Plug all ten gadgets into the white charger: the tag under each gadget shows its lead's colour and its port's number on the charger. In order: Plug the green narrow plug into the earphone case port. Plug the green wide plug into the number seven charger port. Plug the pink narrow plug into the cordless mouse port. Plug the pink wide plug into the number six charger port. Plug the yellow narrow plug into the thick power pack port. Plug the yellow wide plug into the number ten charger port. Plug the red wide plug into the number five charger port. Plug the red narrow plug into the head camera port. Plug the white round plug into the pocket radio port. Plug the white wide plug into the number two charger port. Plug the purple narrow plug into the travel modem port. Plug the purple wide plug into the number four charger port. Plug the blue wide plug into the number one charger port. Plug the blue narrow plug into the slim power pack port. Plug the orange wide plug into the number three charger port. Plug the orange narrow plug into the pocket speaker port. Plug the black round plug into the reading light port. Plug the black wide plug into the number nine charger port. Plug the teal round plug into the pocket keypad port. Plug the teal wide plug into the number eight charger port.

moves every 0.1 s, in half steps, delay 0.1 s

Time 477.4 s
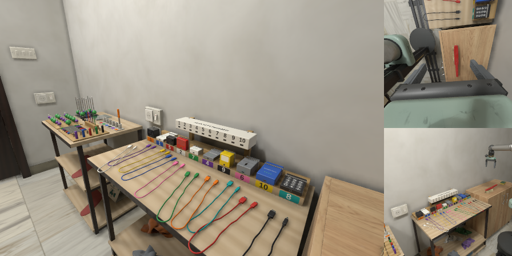C518 R585490307500600500566500575110e528436238

hold
B502500500
B508500500
B516500500
B524500500
B531500500
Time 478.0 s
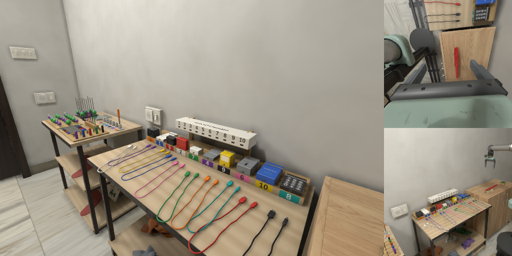C518 R581490311500600500566500575110e523436242

B537501500
B544501500
B550500500
B555500500
B560500500
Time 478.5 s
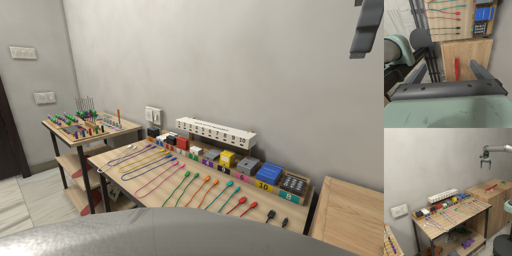C518 R561490328500600500566500575110e503436258

B563501500
B566501500
B568500500
B569500500
B569501500
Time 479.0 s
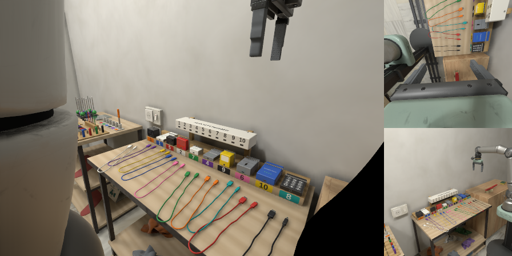C518 R533490352500600500566500575110e475436283

B569501500
B568500500
B565501500
B562501500
B558500500
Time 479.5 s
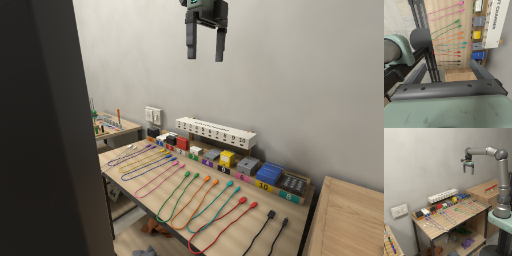C518 R504490376500600500566500575110e447436307

B553500500
B548500500
B542501500
B535501499
B528500499
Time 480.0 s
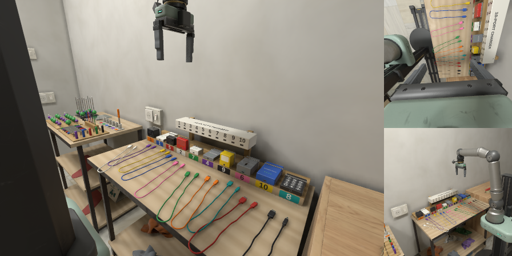C518 R485490392500600500566500575110e427436323

B521500500
B514500501
B506500500
hold
hold
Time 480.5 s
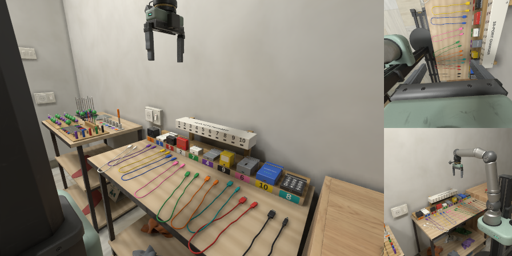C518 R480490397500600500566500575110e422436327

hold
hold
R500502500
R500508500e500508500
R500516500e500518500
R500526500e500528500
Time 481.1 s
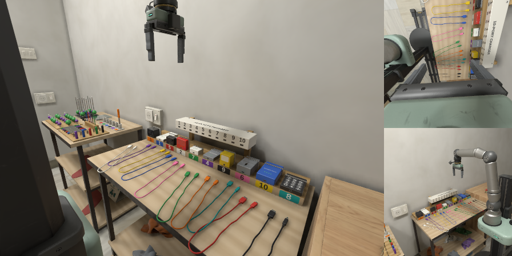C518 R480492397500600500566500575110e422438327

R500534500e500536500
R500544500e500540500
R500550500e500540500
R500548500e500540500
R500542500e500540500
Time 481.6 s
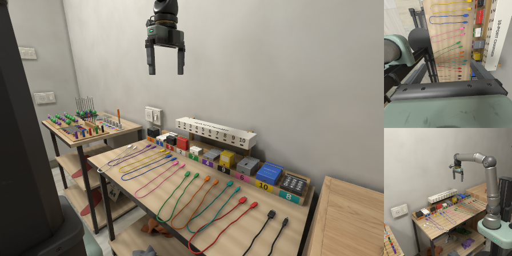C518 R480503397500600500566500575110e422449327

R500538500e500540500
R500540500e500540500
R500542500e500540500
R500538500e500540500
R500538500e500540500
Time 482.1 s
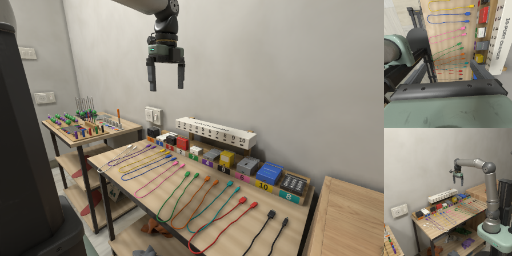C518 R480515397500600500566500575110e422460327

R500540500e500540500
R500542500e500540500
R500538500e500540500
R500538500e500540500
R500540500e500540500
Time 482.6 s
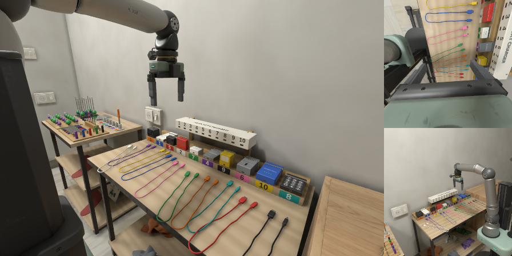C518 R480526397500600500566500575110e422471327

R500542500e500540500
R500540500e500540500
R500536500e500540500
R500538500e500540500
R500540500e500540500
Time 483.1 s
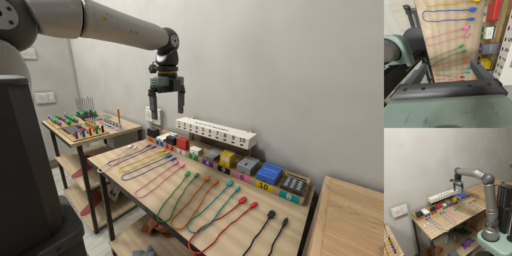C518 R480537397500600500566500575110e422482327

R500538500e500540500
R500538500e500540500
R500534500e500540500
R500526500e500538500
R500516500e500524500
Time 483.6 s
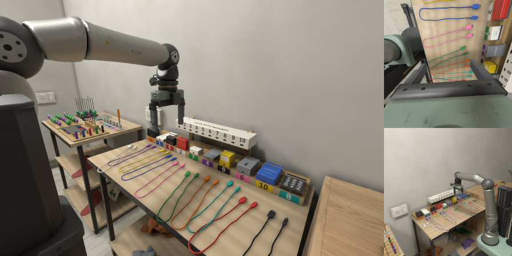C518 R480547397500600500566500575110e422493327

hold
R500502500
hold
hold
hold
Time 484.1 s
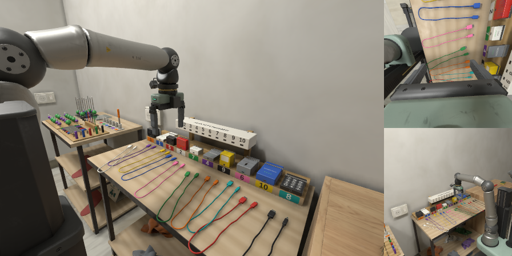C518 R480548397500600500566500575110e422494327

R504506509502506500484
R507510516504514501475
R505508513508522500500
R503504507512530500492
R502502502514534501500
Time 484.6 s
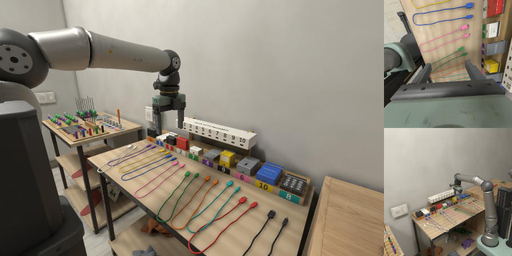C518 R481550399500600506577496563077e422494327

R504502503514534501493
R502500502514532501500
R502502502512534500494
R500500502512534500500
R500502502512534502493
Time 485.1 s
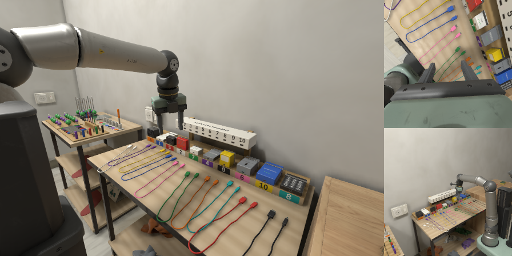C518 R482550400504598518594490534064e420493322

R502502502514534501500
R502502502514532501494
R502500502512532500500
R501502504512534500494
R500500502512534500500
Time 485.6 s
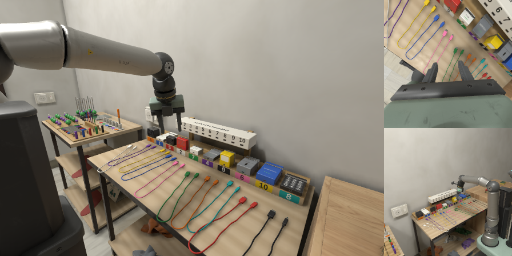C518 R482551401510595528599489501045e416493316

R502500502512534500493
R502502502514532501500
R501502504514532501493
R502500502512534500500
R502502502512534500492
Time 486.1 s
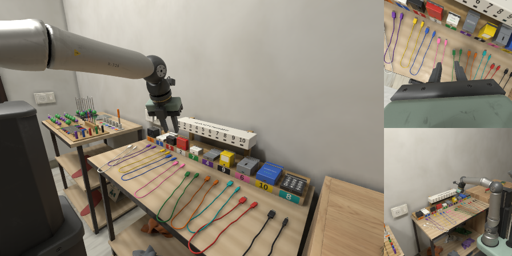C518 R483551401520592535594492468031e413493311

R502502502514534501500
R502502502514534501490
R501500504512534500500
R501502504512530502487
R504506511508520502500
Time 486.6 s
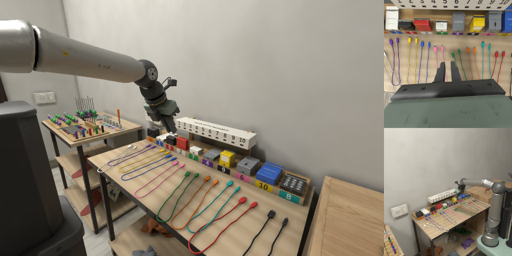C518 R483551402531587538579499439000e411493308

R507508516504510501500
R506506511
hold
hold
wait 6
R515510495
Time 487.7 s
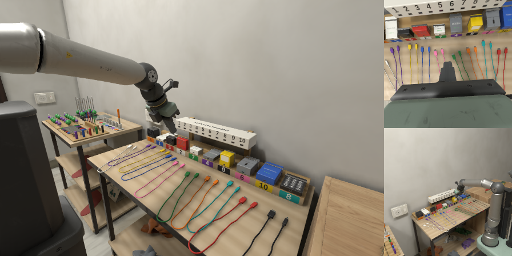C518 R484552404532587538576500435000e411493310

R535522487500502500522
R557534479498502500500
R573542472498500502500
R584550468495502503500
R587554467495502503500
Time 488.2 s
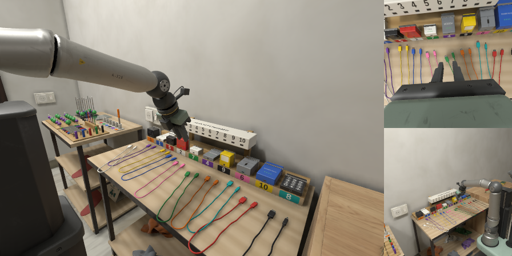C518 R498561399531588537576500435022e417493317

R588556467495502505500
R591556466495502505500
R588556467495502503500
R587556467495502503500e566520544
R587558467493502505500e572524539
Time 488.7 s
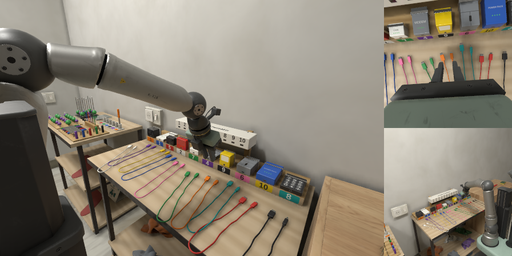C518 R523576390528591532575500434022e433497331

R587558467495502503500
R572558476498502502500
R557554483498502502500
R534544495
R516532501
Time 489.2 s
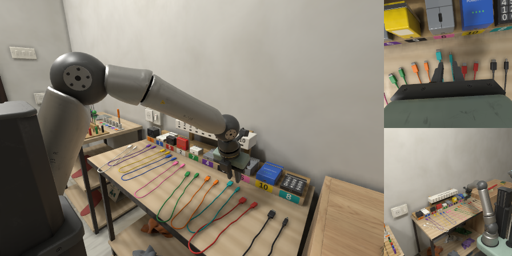C518 R543592383525593528574500432022e449504339

R504516503
hold
hold
hold
hold
R502516502500498502500
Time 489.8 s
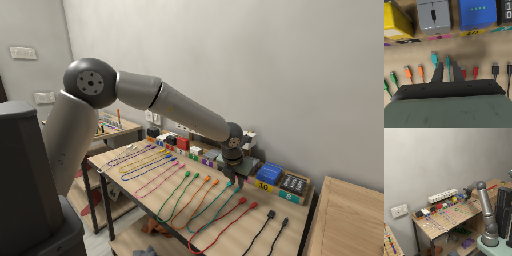C518 R544595384526593528574500432022e450504340

R503532505
R504534503498498500500
R500526500
R500514500
R498504500
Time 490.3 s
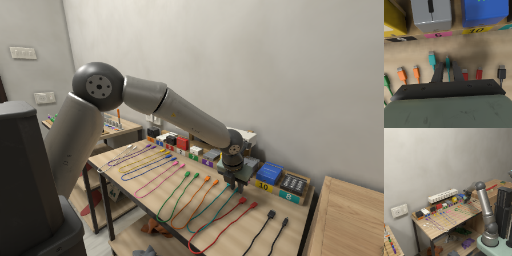C518 R544602384525593527575499433022e453506341

hold
R498504500500500500478
hold
hold
hold
R502498492500502502500
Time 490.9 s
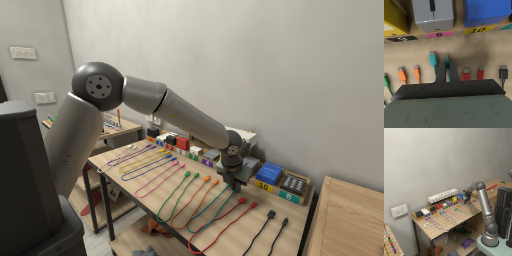C518 R544602385525593528575500434009e453506341

R497486483500504502500
R490480467500510500500
R484486450500520500500
R482494437500526500500
R481496433498530500500
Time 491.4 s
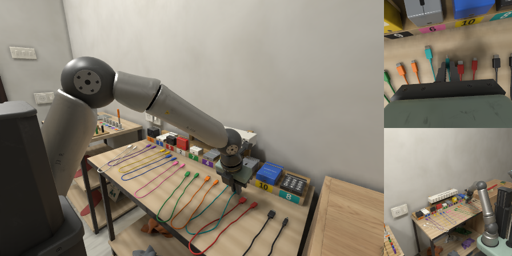C518 R541599376528593525567500425009e447502337

R479496432498530500500
R481498435500528500500
R485506446500520500500
R491516465500512500500
R495516483
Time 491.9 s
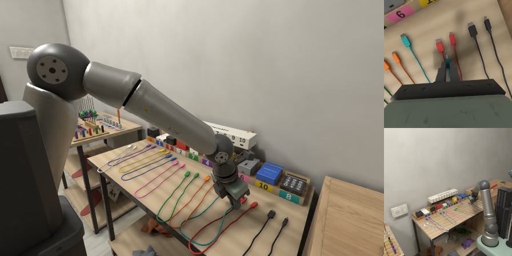C518 R536599359533593518547500412009e441499333

R497508493500502502500
hold
hold
R500500500500500500510
R500500500500500500508
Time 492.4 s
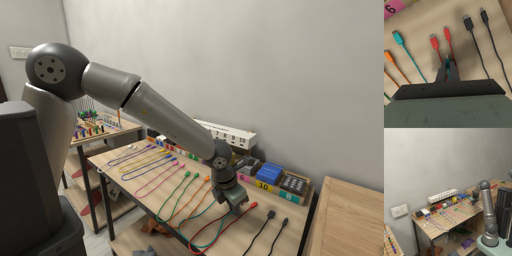C518 R536601357533593517546500411009e441499333

hold
hold
R500498500
R500484500
R497468505500500498507
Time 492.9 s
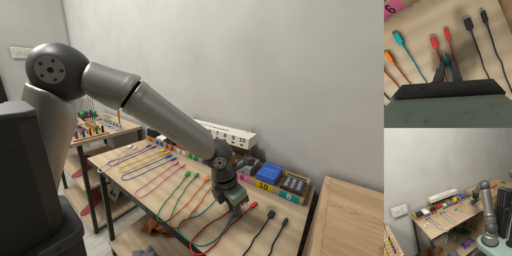C518 R536600357533593517546500411017e440499332

R485466525500494498500
R469472549500484500500
R458482567500476500500
R449486577500472500500
R447492579500468500500
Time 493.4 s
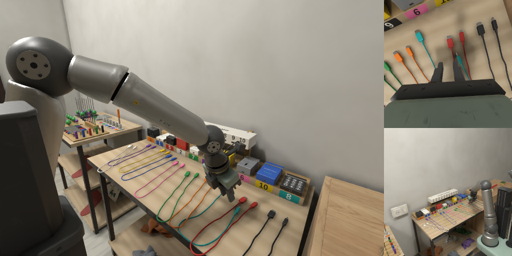C518 R528593369531593522557500418024e434497331

R447492577500466500500
R449494577500466500500
R449494579500466500500
R449496579500468500500
R449498577500472500500
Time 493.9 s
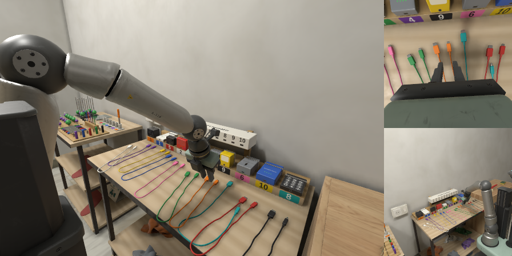C518 R514591391523593530580499441024e431496332

R458508567500478500500
R468518555500486500500
R485522534
R497522516
R504514503
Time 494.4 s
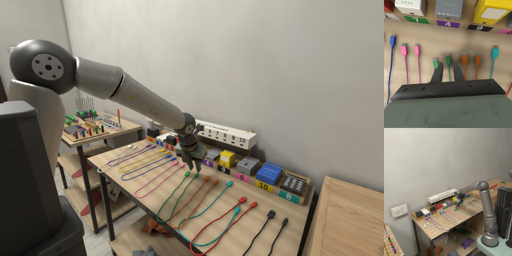C518 R505595406518593532588499453024e432498338

hold
hold
R500500500500498500500
hold
hold
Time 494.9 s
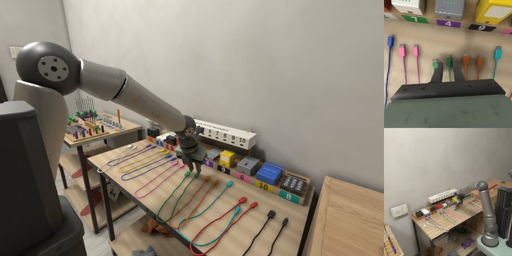C518 R506596406518593533588499453024e433498338

R502516502502500502500
R504530503
R502532502
R500524500
R500514500
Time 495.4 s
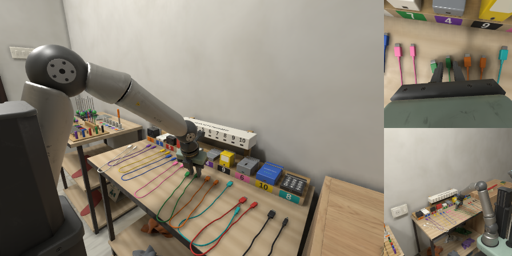C518 R506601406517593533589500454024e435499340

hold
hold
R500506500500500502476
hold
hold
hold
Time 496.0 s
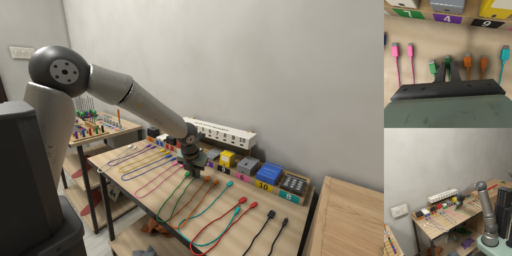C518 R507602406517593533588500453012e435499340

R496496501
R495482497
R491464504500502500500
R481456521500508500500
R471462543500514500500
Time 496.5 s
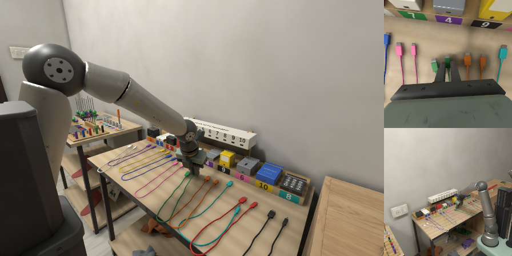C518 R505597407517593533588501452012e432498338

R464474566500518500500e487502516
R463482582500520500500
R464488584500520500500
R476498579500516500500
R497510563500510498500
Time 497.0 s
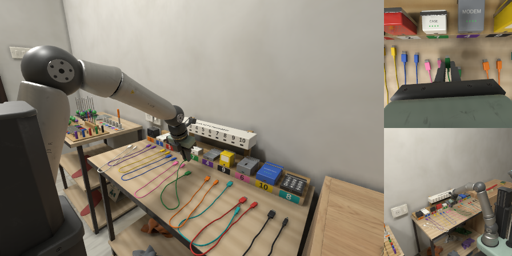C518 R495591427523593529578501438012e429500347

R511516543500506500500
R514510530502502500500
R513502517
R507500506
hold
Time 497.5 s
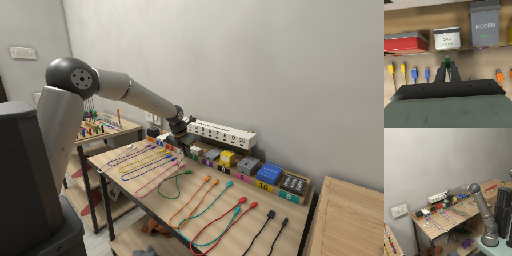C518 R498593436524593529576501435012e431504354

hold
hold
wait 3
R505500503
R513498507
R512500509
